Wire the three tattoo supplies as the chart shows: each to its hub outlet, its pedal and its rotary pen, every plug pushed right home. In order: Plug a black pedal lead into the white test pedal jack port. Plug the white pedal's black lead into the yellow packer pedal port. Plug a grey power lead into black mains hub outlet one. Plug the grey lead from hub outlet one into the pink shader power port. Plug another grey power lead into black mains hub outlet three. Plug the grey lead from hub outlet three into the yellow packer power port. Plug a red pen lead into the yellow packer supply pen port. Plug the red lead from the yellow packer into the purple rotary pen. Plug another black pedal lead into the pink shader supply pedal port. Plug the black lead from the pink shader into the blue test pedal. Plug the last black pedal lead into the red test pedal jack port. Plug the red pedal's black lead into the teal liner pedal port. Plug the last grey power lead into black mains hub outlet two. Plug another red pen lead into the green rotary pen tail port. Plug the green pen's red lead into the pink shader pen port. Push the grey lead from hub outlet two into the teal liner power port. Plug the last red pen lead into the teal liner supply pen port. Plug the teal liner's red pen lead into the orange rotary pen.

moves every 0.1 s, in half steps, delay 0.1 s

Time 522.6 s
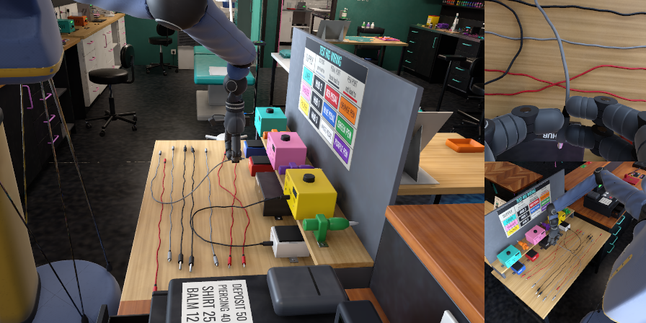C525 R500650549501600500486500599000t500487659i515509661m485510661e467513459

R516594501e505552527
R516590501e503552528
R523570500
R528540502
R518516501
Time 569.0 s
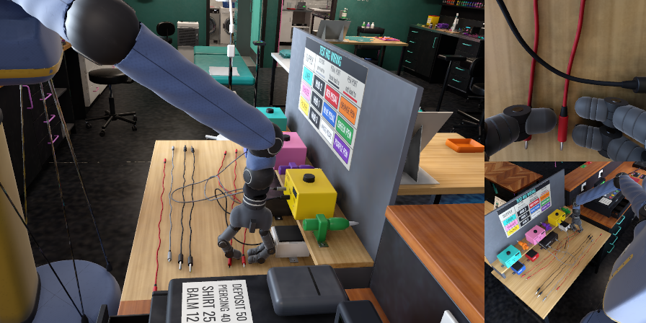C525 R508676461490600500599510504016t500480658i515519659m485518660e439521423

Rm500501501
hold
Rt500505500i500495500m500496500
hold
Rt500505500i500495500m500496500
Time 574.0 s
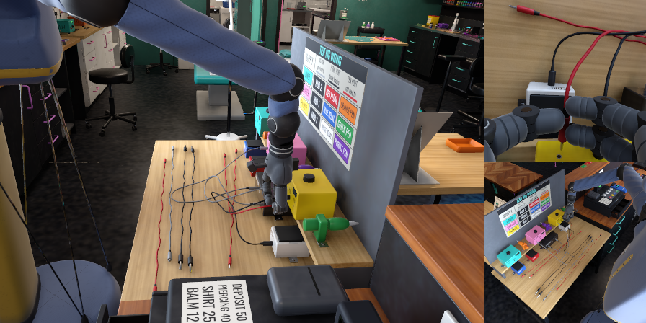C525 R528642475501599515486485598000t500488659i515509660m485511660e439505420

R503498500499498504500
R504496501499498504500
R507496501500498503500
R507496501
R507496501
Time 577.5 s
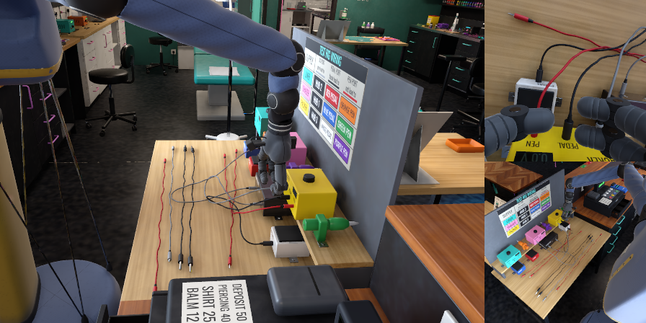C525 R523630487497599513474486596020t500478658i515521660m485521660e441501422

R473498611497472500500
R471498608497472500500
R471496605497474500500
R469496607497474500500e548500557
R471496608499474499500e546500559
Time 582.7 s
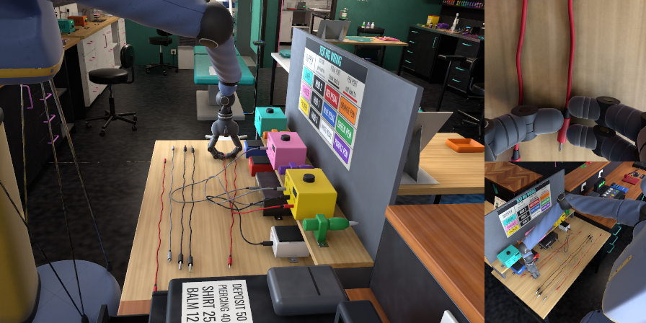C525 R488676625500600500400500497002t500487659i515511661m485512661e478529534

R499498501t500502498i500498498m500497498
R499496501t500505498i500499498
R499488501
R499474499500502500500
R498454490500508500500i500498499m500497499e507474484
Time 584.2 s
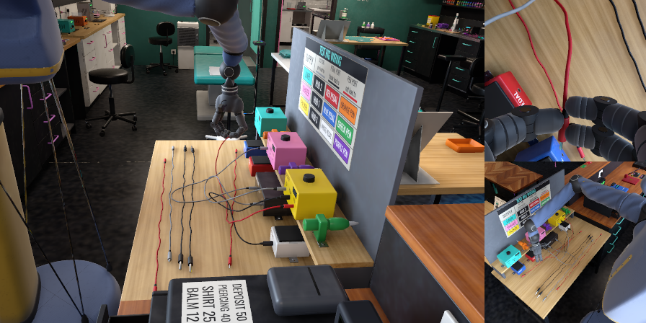C525 R494641596501600501414501551001t500487659i515509660m485511660e479510494

R518480398500536500500e477490406
R517482396500536500500t500510494i500493496m500491495e473494407
R518482398500536500500e470492410
R518482398500536500500t500511493i500492495m500490495
R518480398500538500500
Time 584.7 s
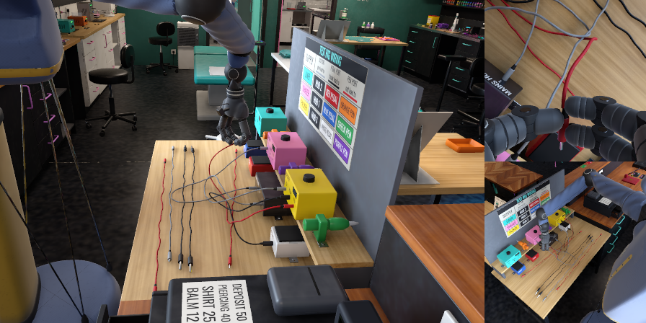C525 R500637568502600502436500577000t500487659i515509660m485511660e472507468

R517482396500538500500
R518482398500536500500t500512493i500491495e459490419
R518482398500536500500t500513492m500489494e461488428
R520482399500536500500e458488429
R525484402500536500500t500514492i500489494m500488494
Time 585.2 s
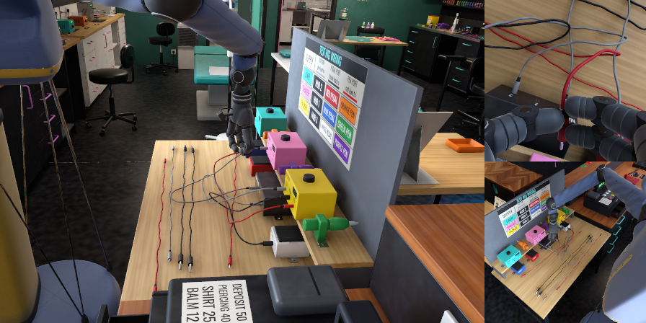C525 R505632540502600501466500594000t500487659i515508660m485511660e460504446

R531494410499532499500
R546518444497522500500t500514491i500489493m500487493
R561540481
R559538502500502500500
R544522506
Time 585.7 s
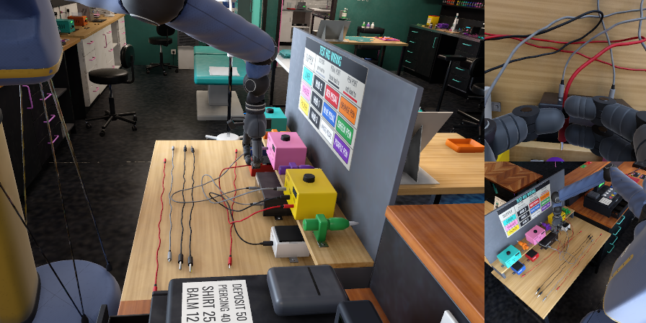C525 R519638524502600501486500599000t500488659i515508661m485511661e459507444

R523506502
hold
R496496501
R497496503499500499500
hold
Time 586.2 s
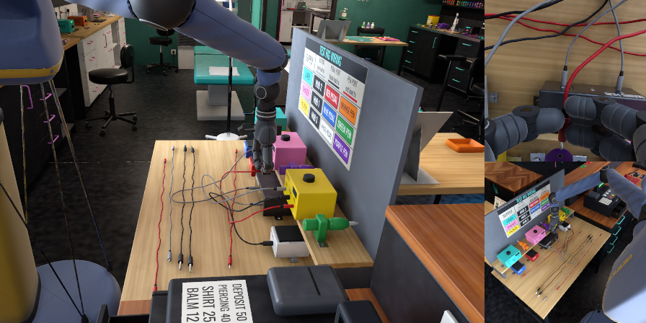C525 R522639524503600501486500599000t500488659i515508661m485511661e460508446

hold
R501496501
R504496501
R507496501
R507496501
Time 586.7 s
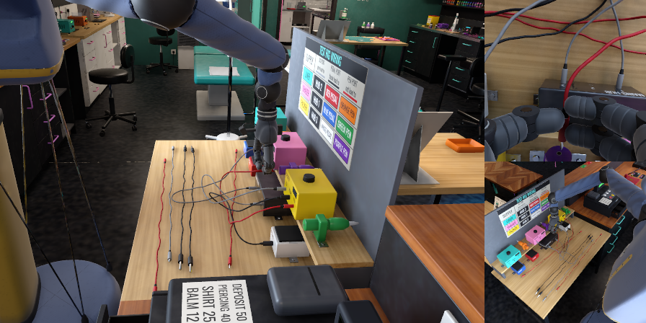C525 R524639525503600500486500599000t500488659i515508661m485511661e460508447

R510496501e510498515
R510496501
R510496504
R510496504500498500500
R513494504
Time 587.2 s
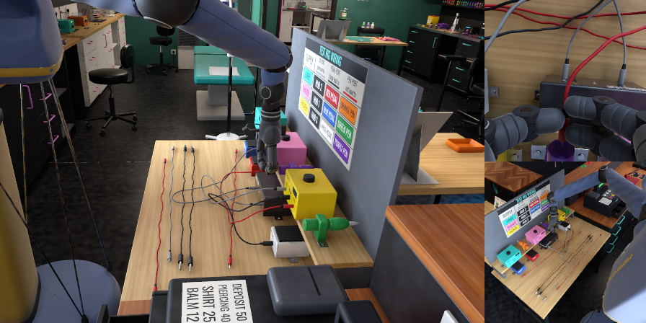C525 R526639525502600500486500599000t500487659i515508660m485511661e462507449

R513494504
R514494505
R517494505
R517496505
R516494504
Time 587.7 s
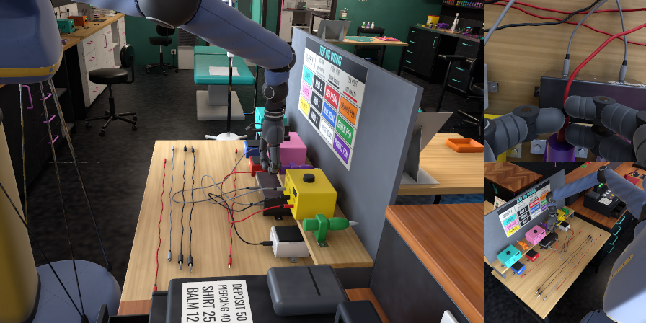C525 R528640525502600500485500599000t500488659i515508660m485511661e463507451

R520494505
R499498501500500500500
R499496501
R499496501500500500500
hold
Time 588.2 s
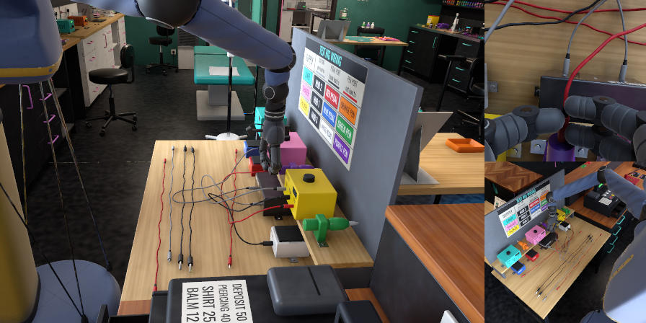C525 R528640525501600500485500599000t500487659i515508661m485511660e462508450

hold
hold
R499494504
R497494503t500511493i500493495m500491495
Rt500501497i500502497m500500497
R496494501t500492500i500510499m500508499
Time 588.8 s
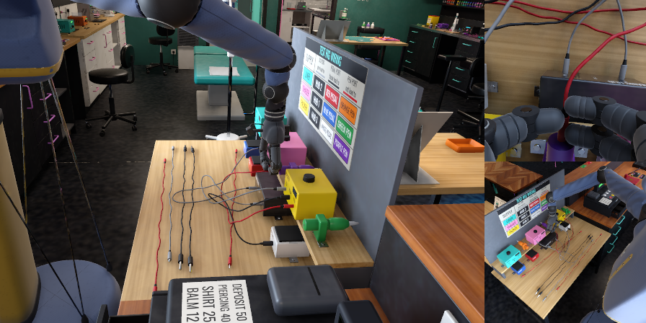C525 R528640525502600500485500599000t500487659i515509660m485511660e462507450

R494494503t500490501i500511500m500510500
R493490502t500491500i500510501m500509501
R486476500t500496500i500505501
R477458498500502500500m500501500
R460448486500508500500
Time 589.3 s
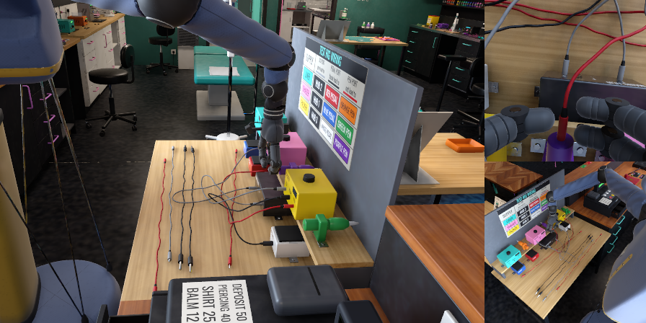C525 R527636525502600500485500599021t500477659i515521660m485521660e461506447

R447448474500516500500t500501500
R444466460500526500500
R451488450501534501500e464496451
R458500445500538503500
R461500445500540503500
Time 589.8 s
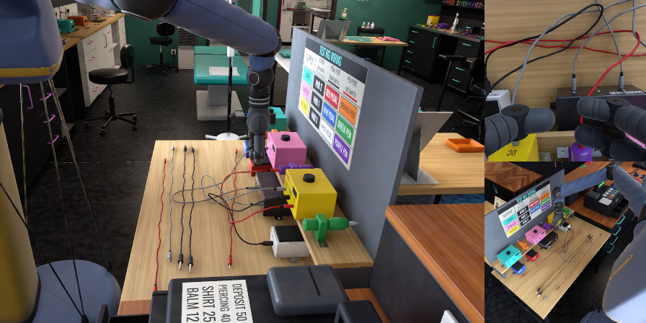C525 R514628514502600500511500599020t500478659i515521660m485521660e451503433

R458500445501540501500
R457500444500538500500
R457498444499538501500
R460498444501538501500
R460498444501540501500
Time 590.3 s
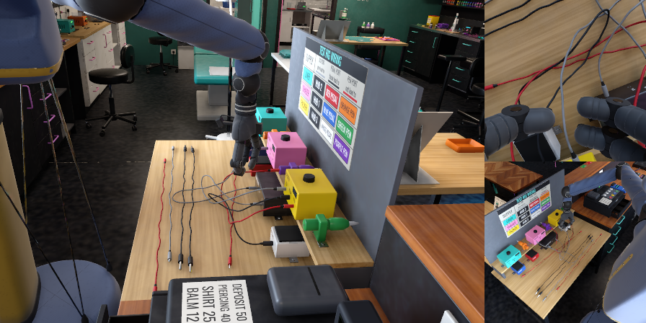C525 R503629498502600500546500589020t500478659i515521660m485521660e439503420

R457500444501538501500
R457500444500538500500e454490461
R457500444500538500500e454494464
R460498447501538501500e448498461
R458500445501538501500e446500461
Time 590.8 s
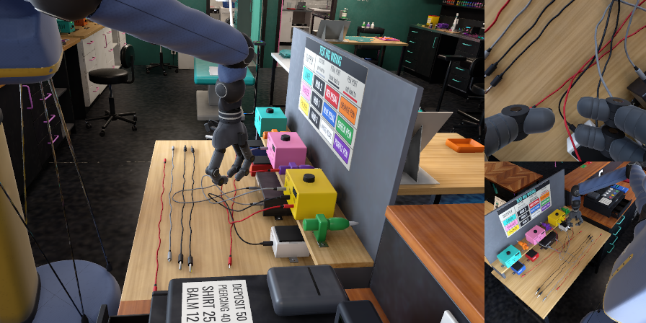C525 R494629484501600499572499570020t500478659i515521660m485521660e425502409

R458500445500540500500e449494464
R457504444500540500500
R458512443501538501500
R455522443501536501500
R457540444500534500500
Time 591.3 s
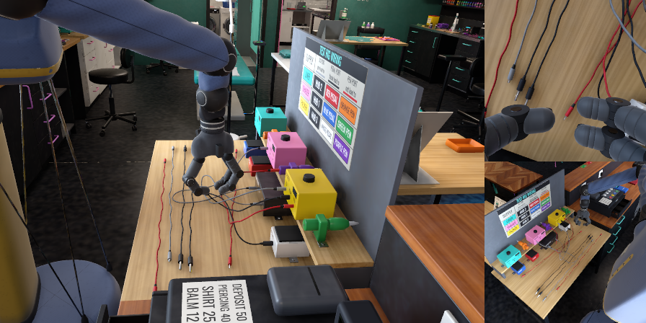C525 R482633467501600500593499536020t500478659i515521660m485521660e410501399

R457558444500532500500
R462572453500526500500
R468576464500520500500
R477564475501514499500
R483546483501508499500
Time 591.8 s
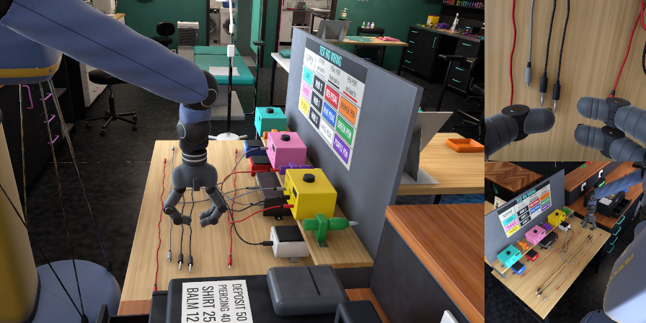C525 R473650456500600499599500516020t500478659i515521660m485520660e405503397

R489522492
hold
R497496500
hold
R499500499i500499500
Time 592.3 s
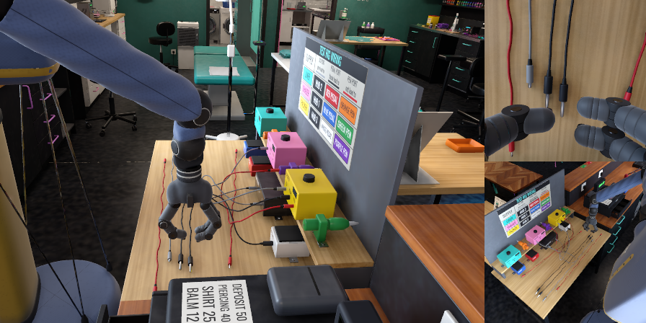C525 R472654454500600500599500513020t500478659i515521660m485520660e405504396

R500512489t500501500m500499500
R501526473
R502544458
R505556446500502500500
R503560448
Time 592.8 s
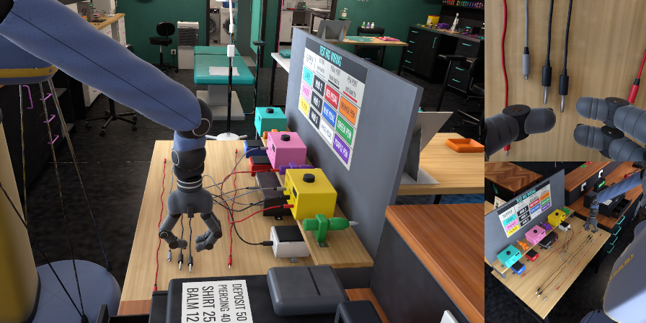C525 R473664445500600500599500513018t500479659i515520660m485520660e406506397

R502556458e521514512
R500546477
R499532499
R493516518
R493502530
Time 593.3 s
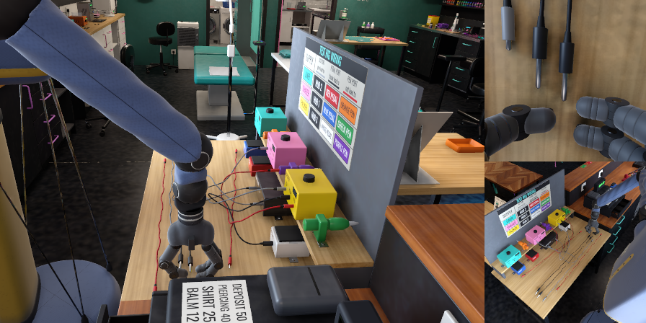C525 R473676441500600500599500513018t500479659i515520660m485520660e411509400

R493496535
R495498537
R494498538
R495496537
R493496535t500499500
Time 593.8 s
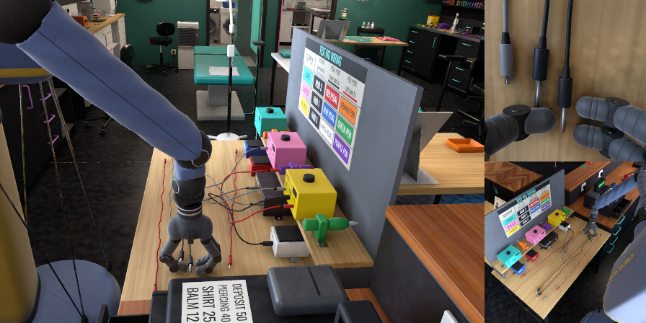C525 R472676449500600500599500513018t500479659i515520660m485520660e413510402

R492498537
R492496531
R493492524
R495492514
hold
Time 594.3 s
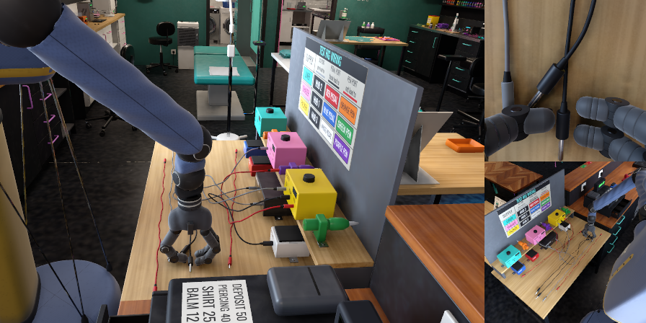C525 R471675457500600500599500513019t500479659i515520660m485520660e415511403

hold
R499498501
hold
hold
hold
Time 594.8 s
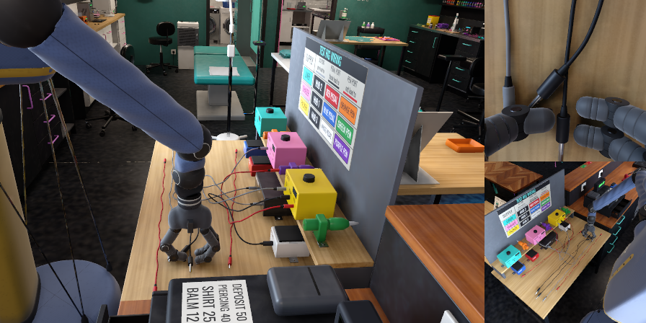C525 R471675457500600500599500513019t500479659i515520660m485520660e415511403

Rt500505500i500495500m500495500
hold
R499496501t500505500i500495500m500495500
Rt500504500i500495500m500495500
Ri500495500m500495500
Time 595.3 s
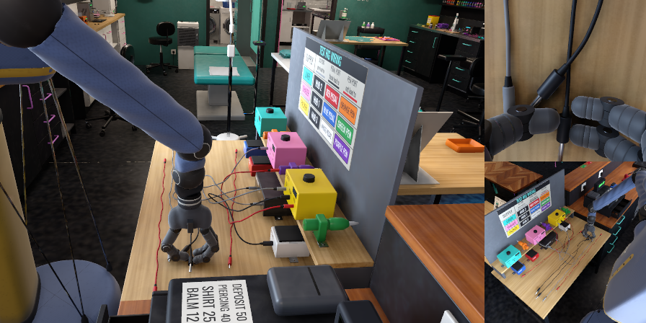C525 R471675457500600500599500513007t500484659i515514660m485514660e415511403

Rt500498500i500495500m500500499
Rt500499500i500499500m500499500
Rt500504498i500498498m500497498
R496492501m500496499
R497482503t500504498
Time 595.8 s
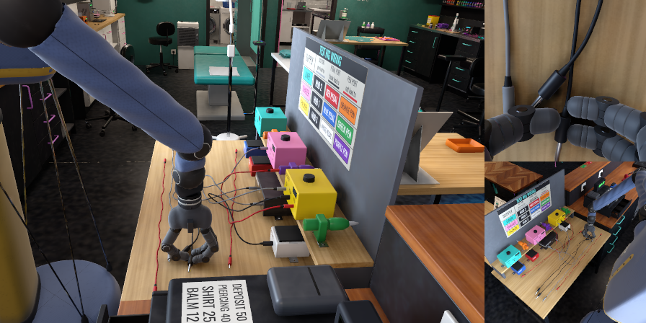C525 R471675457500600500599500513005t500484659i515511660m485513660e415511403

R500466506500496500500i500498499
R503448514500488497500
R503428525499478496500
R505414535499470496500
R509410542500466494500t500504498i500497499m500496498e489476492
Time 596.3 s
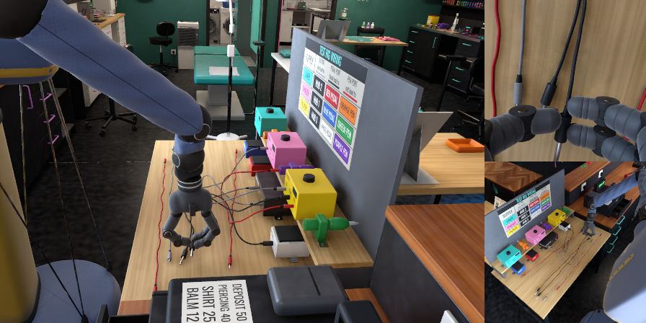C525 R473658463503600500595497530005t500485659i515511660m485513660e411507400

R512414551501464496500t500503498i500498499e496480496
R515426559501462496500i500497499e507490504
R517440566501462496500t500504498e519494510
R521454576501462496500t500505498
R524466587503464494500t500505497i500496498m500495498
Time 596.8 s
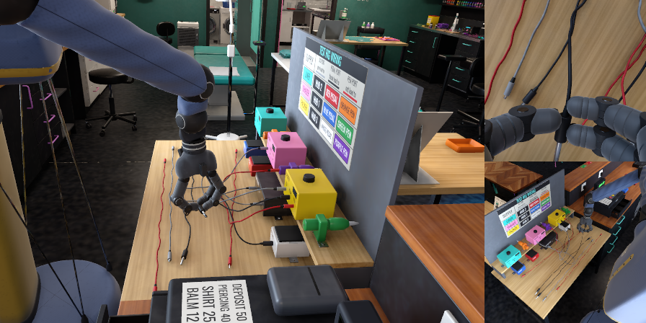C525 R478641481508600504579491561004t500485659i515511660m485512660e413503401

R524476593503464494500
R524482596501464496500t500506497i500495498
R526482597503464494500t500507496m500494497
R527482599504462496500
R524482596504462496500t500508496i500494497m500493497e556502543
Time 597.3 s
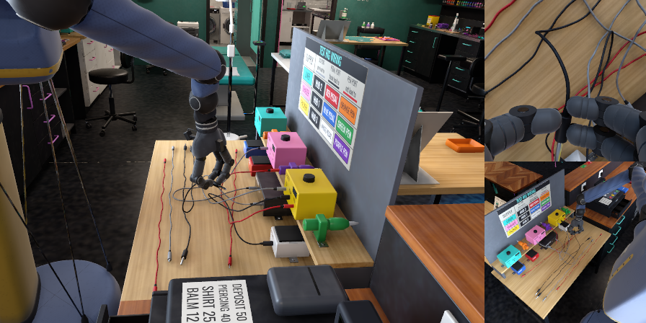C525 R485638504509599509556487582004t500485659i515511660m485512660e428506411

R526482597504464496500
R527482596504464496500t500509495m500492496
R527482596506464497500i500493497m500491496
R527482596507464496500
R526482597507462496500t500510494i500492496m500491495e552502556
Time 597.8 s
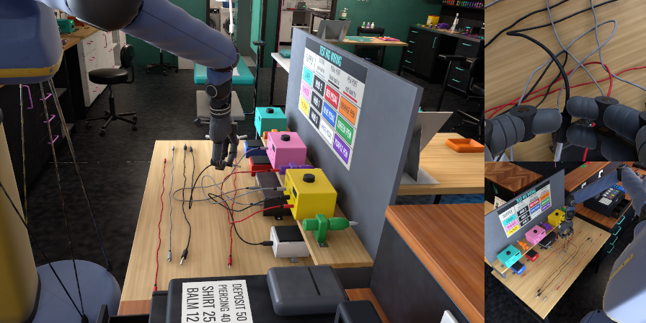C525 R493634530508598517525482595004t500485659i515510660m485512661e443507425

R526482597506462497500
R528480597506464497500t500512493i500491495m500490494
R530486596507466498500
R533496593506466500500
R539518572504472499500t500513492i500490494m500488494e546512570
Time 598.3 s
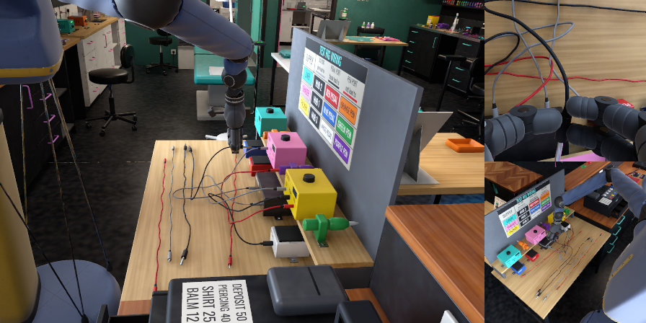C525 R501631556502597524492477597003t500485659i515510660m485512661e458508443

R547544543503484497500e532520553
R547552518e522526541
R541538506t500514491i500489494m500487493
R530516501
R513504501
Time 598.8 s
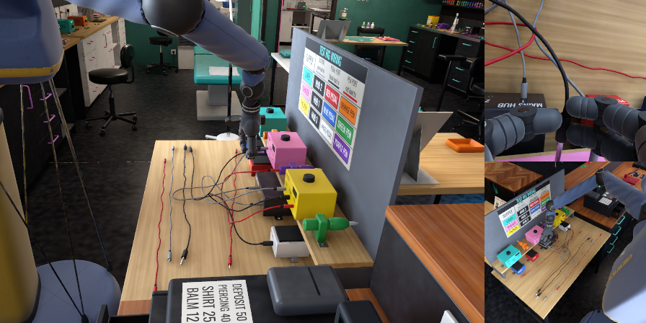C525 R513642562501597525485475596003t500485659i515510660m485512661e464512454

hold
hold
hold
R497498500
hold
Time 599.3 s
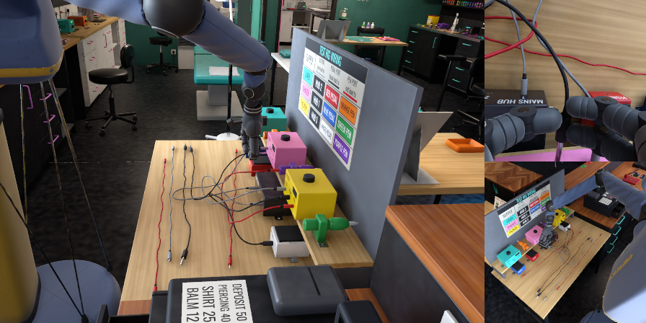C525 R513642562502597525485476596003t500485659i515510660m485512661e464512454

R496498499
hold
R497498500
hold
hold
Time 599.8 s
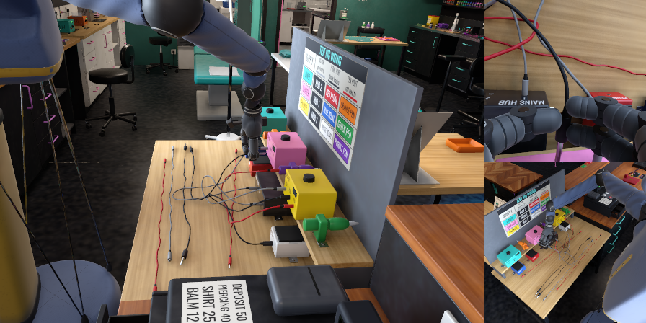C525 R513642561502597525485475596003t500485659i515510660m485512661e464512453

hold
hold
hold
R501496501500498503500
R504496501499496504500
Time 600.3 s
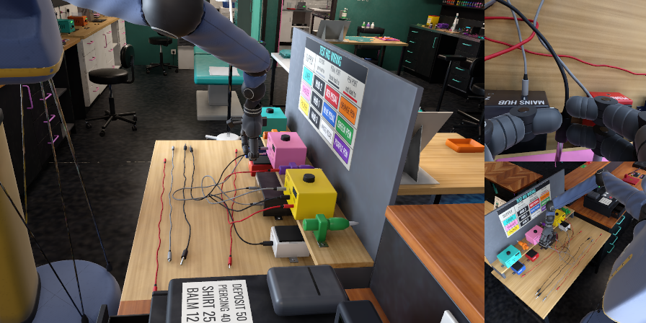C525 R513642561501597525484475596003t500485659i515510660m485512661e464512454

R506496503499494504500
R504498504499494504500
R506498503500494503500
R506496503500494503500
R507496501
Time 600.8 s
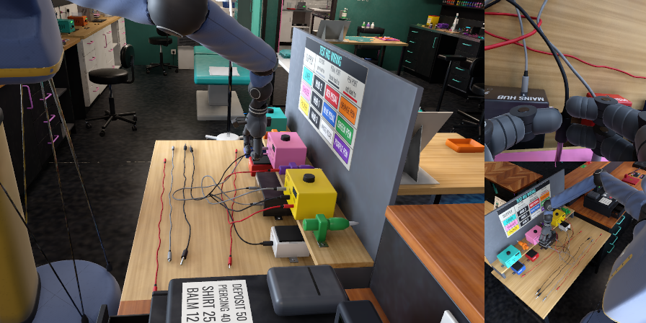C525 R515642562496597525480475595003t500485659i515510660m485512661e466512457

R509496503
R509498503
R509496503
R509496503
R510496501
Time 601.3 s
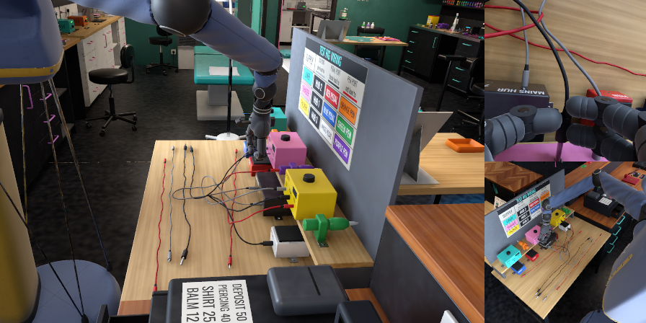C525 R518642562496597525480475595003t500485659i515510660m485512661e467512459

R510498501
R509496503
R510496504
R513496504
R511496503
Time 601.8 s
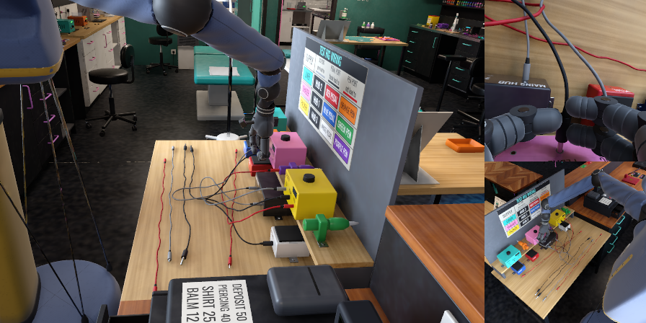C525 R521642563495597525480475595003t500485659i515510660m485512661e468512461

R511496503
R514496503
R517496503
R520496503
R520496503
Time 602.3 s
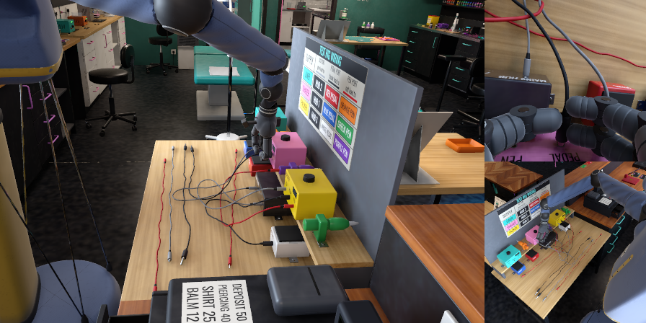C525 R523642563495597525480475595003t500485659i515510660m485512661e468512462

R517496503
R517496503
R517496503
R521496504
R524496504
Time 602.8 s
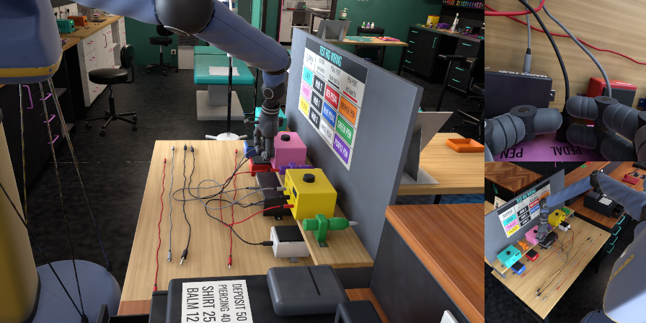C525 R525642563495597524480475595003t500485659i515510660m485512661e469513464

R499498501500500500500
R494498500
hold
hold
hold
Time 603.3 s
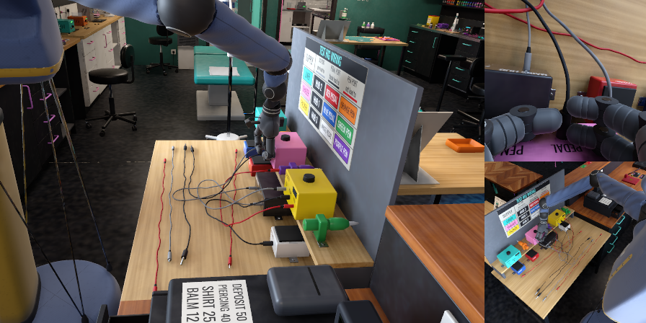C525 R525642563495597524480475595004t500485659i515511661m485512661e469513463

hold
R494496500t500511494i500491495m500490495
Rt500504498i500497498m500496498
R492496500t500499500i500501500m500501500
Rt500498500i500502500m500502500
R492496500t500496500i500504500m500504500
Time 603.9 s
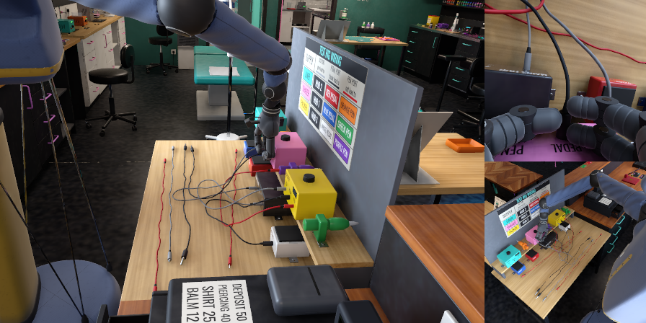C525 R525642563495597524480475595006t500484659i515511661m485514661e468512463

R492494500t500495500i500505500m500504500
R489478500t500494500i500508500m500507500
R482460502t500496499m500505499
R463442506499496499500
R444438518499488499500
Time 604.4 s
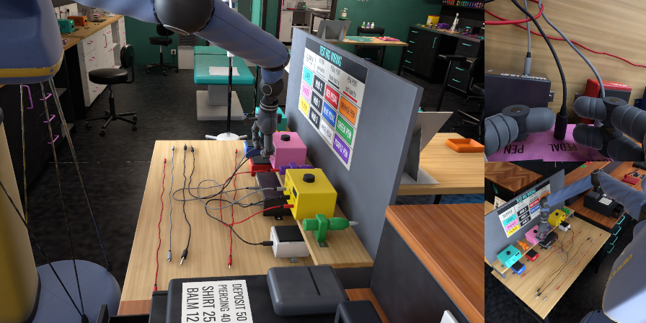C525 R521637563495597524480475595020t500478659i515519661m485520661e467509459

R438458541496478499500t500501500e510474515
R440484559493468499500
R445496572493462499500
R445498572493462499500
R442496569493462499500
